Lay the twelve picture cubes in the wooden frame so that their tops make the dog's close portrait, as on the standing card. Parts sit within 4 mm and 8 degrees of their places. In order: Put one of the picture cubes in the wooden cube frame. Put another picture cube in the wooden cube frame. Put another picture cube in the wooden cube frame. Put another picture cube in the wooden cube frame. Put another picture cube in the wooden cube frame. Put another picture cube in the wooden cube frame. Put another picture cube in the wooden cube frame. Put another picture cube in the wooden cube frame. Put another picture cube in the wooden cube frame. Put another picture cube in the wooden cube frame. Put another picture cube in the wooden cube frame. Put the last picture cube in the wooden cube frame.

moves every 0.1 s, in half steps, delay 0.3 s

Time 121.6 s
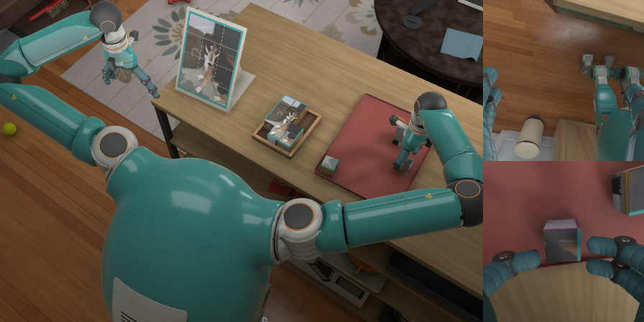C559 R603789416500600501568499574042t500470630i512529631m488529631e597713344 L413741455501600500589500455126t500575645i512426647m488426647e345706430

R500508500
hold
hold
hold
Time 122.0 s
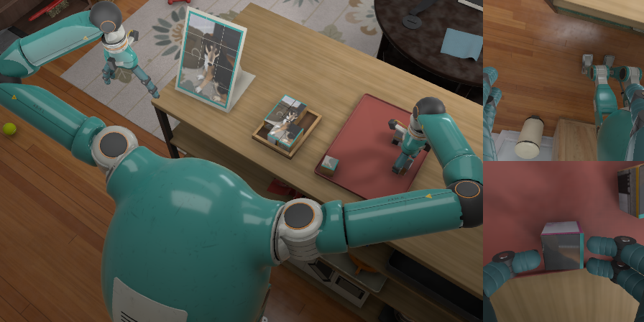C559 R603793416500600500568500574042t500470630i512529631m488529631e597714345 L413741455501600500589500455126t500575645i512426647m488426647e345706430

Rt500508500i500494500m500495500
hold
Rm500495500
Rt500499499i500499499m500499499
Rt500502498i500497498m500498499
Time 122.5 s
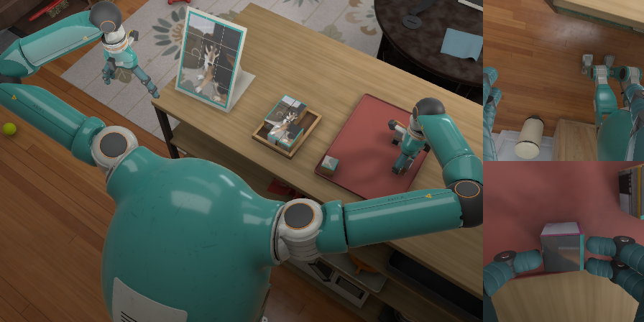C559 R603793416500600500568500574036t500474630i512526631m488527631e597714345 L413741455501600500589500455126t500575645i512426647m488426647e345706430

hold
R500496500m500498499
R500490500t500503499m500497499
R488482505500506500500i500498500
R468476518500520500500i500497499
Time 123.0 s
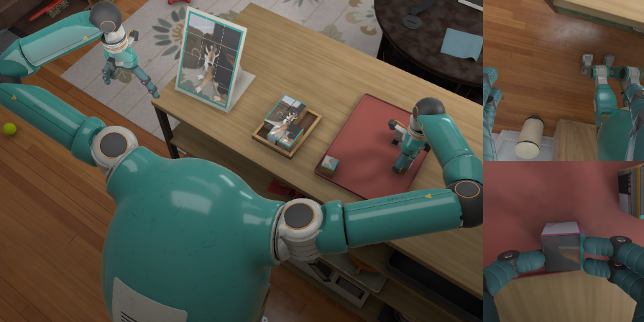C559 R603792416500600500568500574034t500474629i512525630m488525630e597714345 L413741455501600500589500455126t500575645i512426647m488426647e345706430

R444472530500534500500t500504498i500496499m500497499
R423472540499546498500t500505498m500496499
R413474546499552498500i500495499e491486550
R410474549500556500500t500506498m500495499e486482560
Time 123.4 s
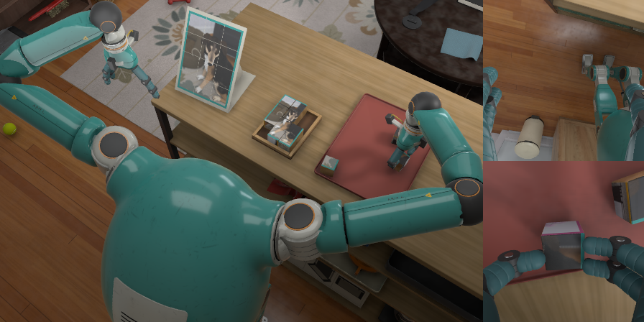C559 R596788420500600500578500563034t500474629i512525630m488525630e597713347 L413741455501600500589500455126t500575645i512426647m488426647e345706430

R410476549500556500500m500495498
R412480548500556500500
R409484547500556500500
R409486547500556500500
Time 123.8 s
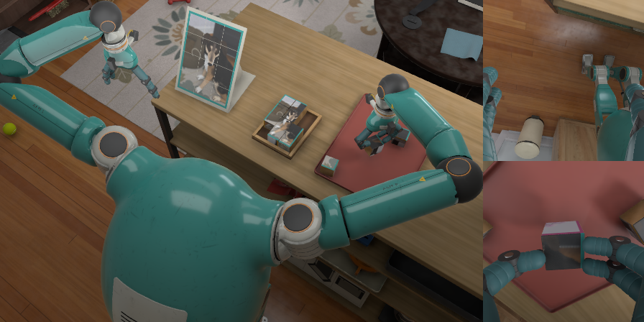C559 R574782432501600500598500522033t500475630i512525631m488525631e594710360 L413741455500600500589500455126t500575645i512426647m488426647e345705430

R410488549500556500500e463488574
R411492550502556499500e458486574
R410494549502556499500e452488573
R410494549501556502500e448492571
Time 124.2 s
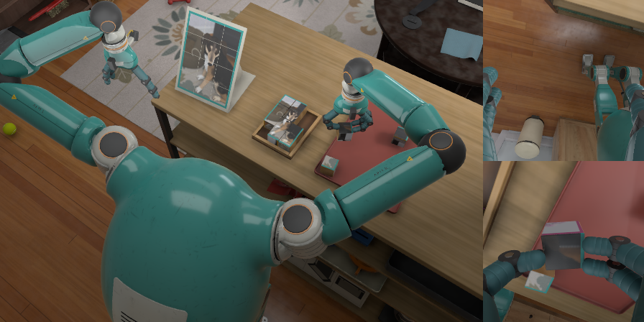C559 R556779442500600500599500485033t500475630i512525631m488525631e588708376 L413741455500600500589500455126t500575645i512426647m488426647e345706430

R422498541501550502500
R442504531502536499500
R466506519500522500500
R487504506
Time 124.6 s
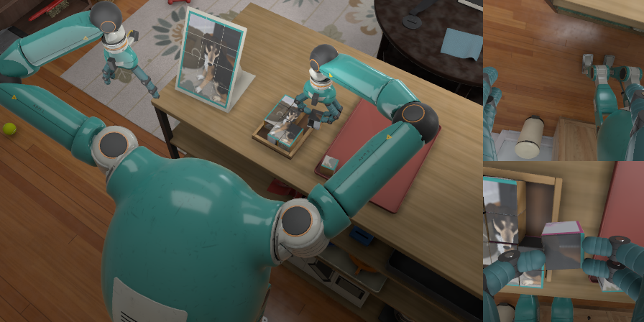C559 R537778453500600500585500447033t500475630i512525631m488525631e577706391 L413741455500600500589500455126t500575645i512426647m488426647e345706430

hold
hold
hold
R501502502502500499500
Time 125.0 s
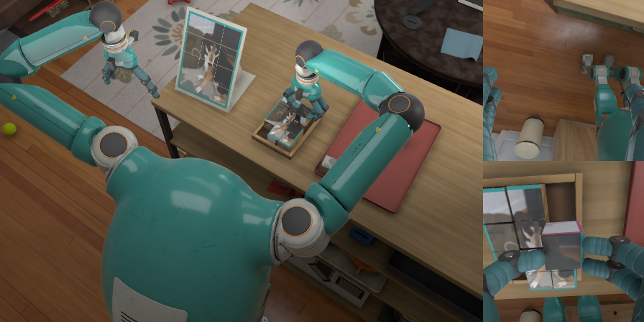C559 R533779455500600500579500439033t500475630i512525631m488525631e574706395 L413741455501600500589500455126t500575645i512426647m488426647e345706430

R501506502
R503510500
R502512499
R500510500
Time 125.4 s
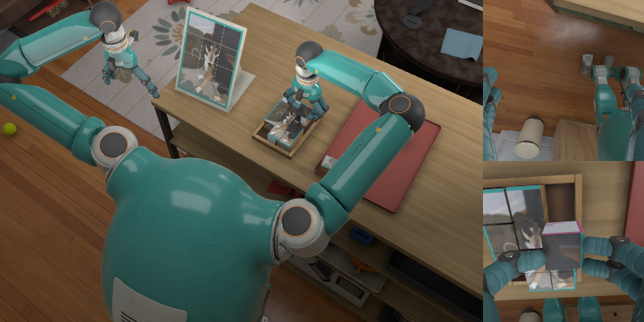C559 R533779455501600500579500439033t500475630i512525631m488525631e574707395 L413741455501600500589500455126t500575645i512426647m488426647e345706430

R500510500
R498510501
R497510500
R496510501
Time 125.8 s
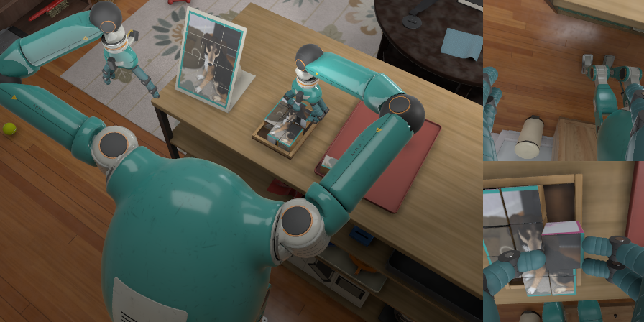C559 R533782455501600500579500439033t500475630i512525631m488525631e574708395 L413741455501600500589500455126t500575645i512426647m488426647e345706430

R496512501
R497512503
R498510501
R500510500
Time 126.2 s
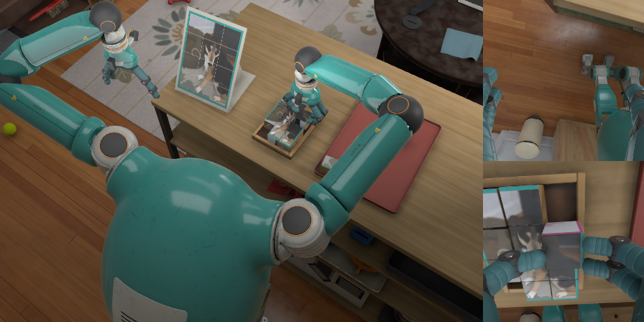C559 R533784455501600500579500439033t500475630i512525631m488525631e574709396 L413741455501600500589500455126t500575645i512426647m488426647e345706430

R499510498
R500510500
R500510500
R500512500
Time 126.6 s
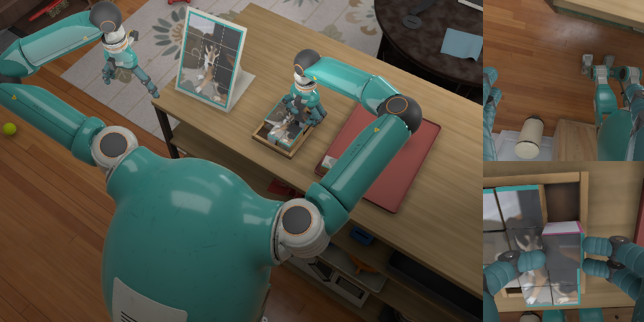C559 R532787456501600500579500439033t500475630i512525631m488525631e574710396 L413741455501600500589500455126t500575645i512426647m488426647e345706430

R500512500
R502510499
R502508499
R502504499
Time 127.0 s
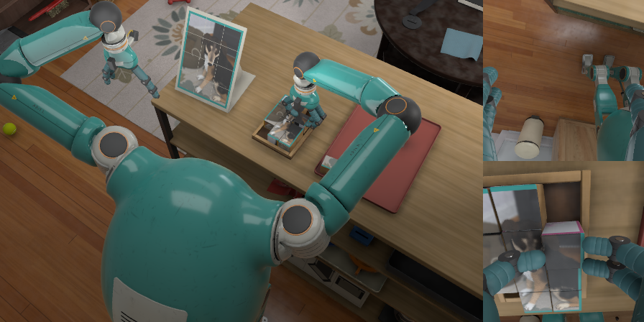C559 R532790456501600500579500439033t500475630i512525631m488525631e574712397 L413741455501600500589500455126t500575645i512426647m488426647e345706430

hold
hold
R500500500t500505498i500496499
Rt500502499i500498499m500498499
Rt500499500i500501500m500501500
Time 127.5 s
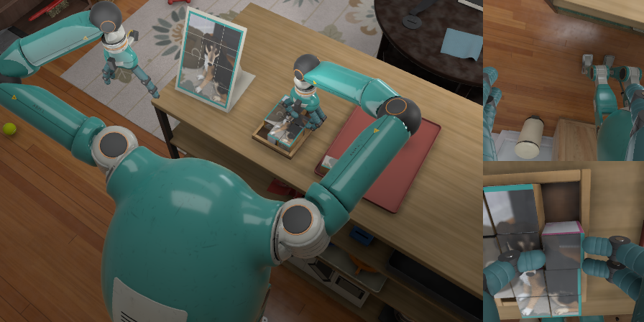C559 R533790455501600500579500439034t500474630i512525631m488525631e574712397 L413741455501600500589500455126t500575645i512426647m488426647e345706430

Rt500498500i500502500m500502500
Rt500496500i500504500m500504500
Rt500496500i500504500
hold
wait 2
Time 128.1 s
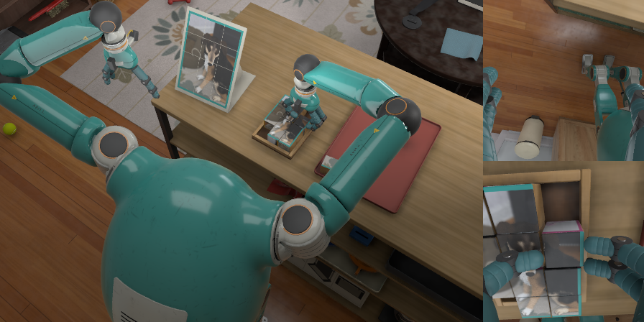C559 R533790455501600500579500439040t500471630i512528631m488528631e574712397 L413741455501600500589500455126t500575645i512426647m488426647e345706430

R500496500
R503492500
R521488497
R546484492500498500500
R575482486500496500500e534490457
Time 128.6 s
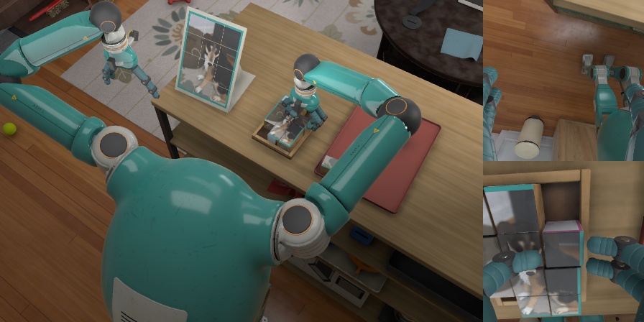C559 R533790455501600500579500439042t500470630i512529631m488529631e574712397 L413741455501600500589500455126t500575645i512426647m488426647e345706430

R598484482500496500500e541492446
R609486480500494500500e541492441
R611490478498494501500
R611492481500494500500
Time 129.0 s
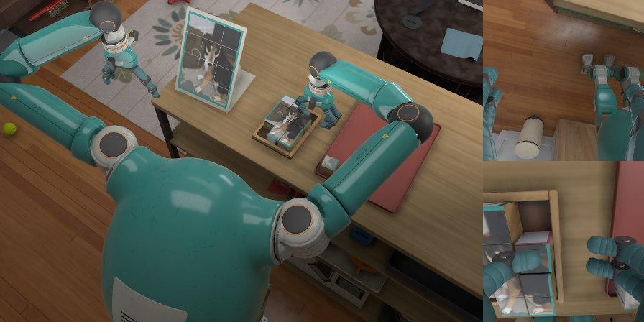C559 R548786452501600501580500441042t500470630i512529631m488529631e581710388 L413741455501600500589500455126t500575645i512426647m488426647e345705430

R609498482500494500500
R609500482500494500500
R611506481500496500500
R611510481500496500500
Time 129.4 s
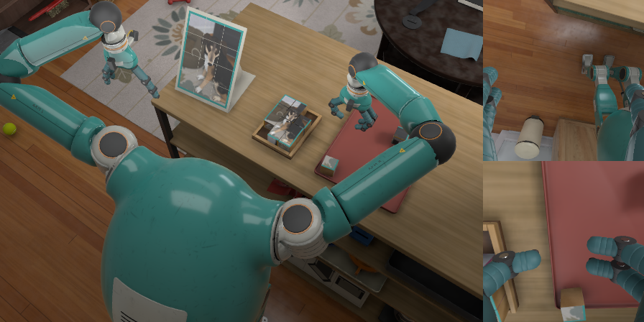C559 R573784447500600501583500445042t500470630i512529631m488529631e589711376 L413741455501600500589500455126t500575645i512426647m488426647e345705430

R608512481500494500500e510510481
R588514485
R563514490500496500500
R534508494
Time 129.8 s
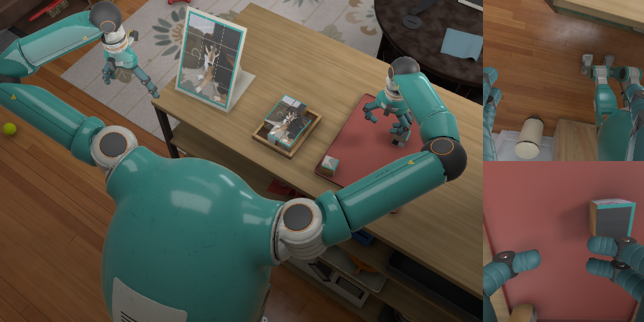C559 R597786442500600500585500448042t500470630i512529631m488529631e592714369 L413741455501600500589500455126t500575645i512426647m488426647e345705430

hold
R501500502500500497500
hold
hold
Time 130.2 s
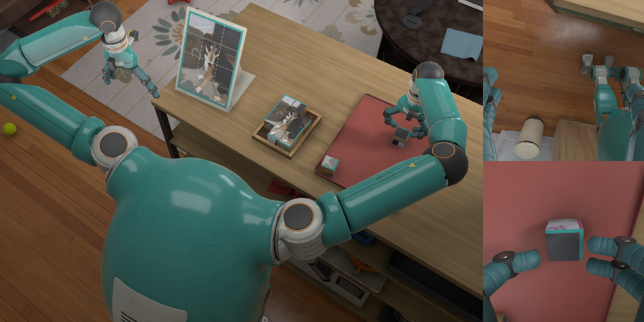C559 R606788441499600500586501449042t500470630i512529631m488529631e593716369 L413741455501600500589500455126t500575645i512426647m488426647e345706430

hold
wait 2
R497512497500502500500
R498522494498502501500
R499522496
